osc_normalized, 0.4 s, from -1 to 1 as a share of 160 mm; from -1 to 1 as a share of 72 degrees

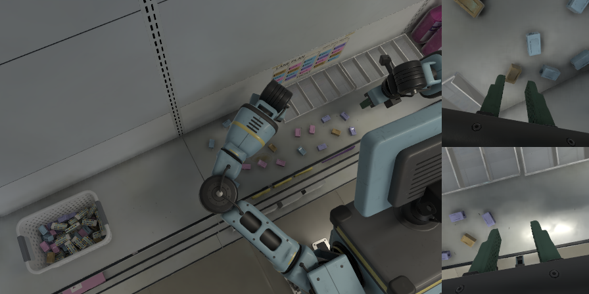R 434 -185 1094, 17 0 -98, 1 -100 0, 44. L 561 139 1042, 18 0 -98, 68 73 13, 30. Base. Camera 177 484 2136, 30 -16 -94, -44 -90 1

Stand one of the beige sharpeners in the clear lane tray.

[0.000, 0.000, 0.000, 0.000, 0.000, 0.000, 0.20, 0.001, -0.009, -0.142, 0.001, 0.003, -0.002, 0.46, 0.000, 0.000, 0.000]
